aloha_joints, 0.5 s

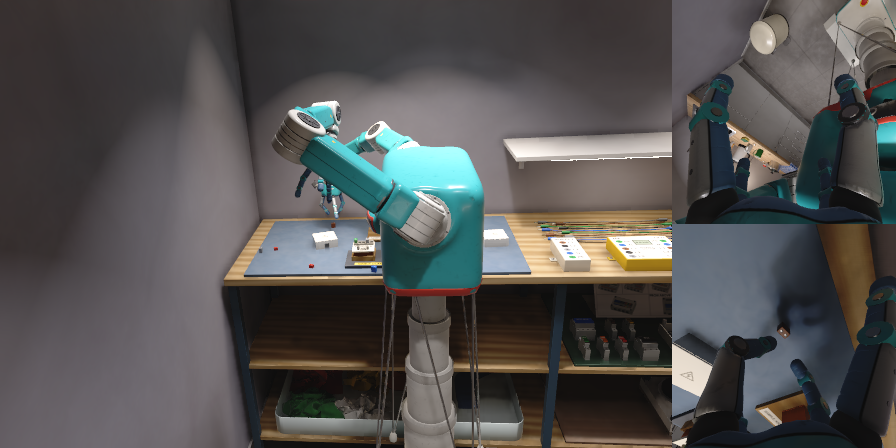R joints 54 88 -90 57 -61 62 -43, 362 -713 85, 0 1 -100, -96 -28 0, 26, tips 0 -20 123, 96 0 108, 0 20 123, -92 0 112. L joints 125 27 -74 100 -50 115 9, 267 60 427, 1 50 -87, -1 -87 -50, 126, tips 0 73 123, 73 0 123, 0 -73 123, -73 0 123. Torso joints 536. Base. Camera 60 1368 864, 13 -92 -37, -99 -11 -7
[2.180, 0.470, -1.294, 1.740, -0.874, 2.008, 0.164, 1.00, 0.000, 0.073, 0.123, 0.073, 0.000, 0.123, 0.000, -0.073, 0.123, -0.073, 0.000, 0.123, 0.947, 1.533, -1.566, 0.991, -1.068, 1.083, -0.753, 0.21, 0.000, -0.020, 0.123, 0.096, 0.000, 0.108, 0.000, 0.020, 0.123, -0.092, 0.000, 0.112, 0.536, 0.000, 0.000, 0.000]

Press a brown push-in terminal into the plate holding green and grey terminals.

[2.177, 0.470, -1.296, 1.737, -0.877, 2.009, 0.161, 1.00, 0.000, 0.073, 0.123, 0.073, 0.000, 0.123, 0.000, -0.073, 0.123, -0.073, 0.000, 0.123, 0.947, 1.528, -1.566, 0.986, -1.068, 1.084, -0.754, 0.21, 0.000, -0.020, 0.123, 0.096, 0.000, 0.108, 0.000, 0.019, 0.123, -0.096, 0.000, 0.108, 0.536, 0.000, 0.000, 0.000]
